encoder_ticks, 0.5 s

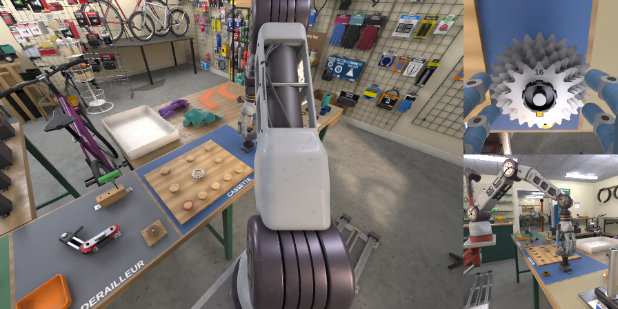R joints 44 49 80 0 51 46, 696 -462 127, 0 0 -100, 0 -100 0, 88, tips 18 -54 151, 18 50 151, -18 50 151, -18 -51 151. Torso joints 515. Base. Camera 212 132 631, 54 -52 -67, -70 -72 0
2551,2600,2962,2047,2631,2566,88,18,-54,151,18,50,151,-18,50,151,-18,-51,151,515,0,0,2048

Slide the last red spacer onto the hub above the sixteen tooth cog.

2551,2600,2963,2046,2630,2567,126,18,-76,146,18,74,147,-18,74,147,-18,-74,147,515,0,0,2048
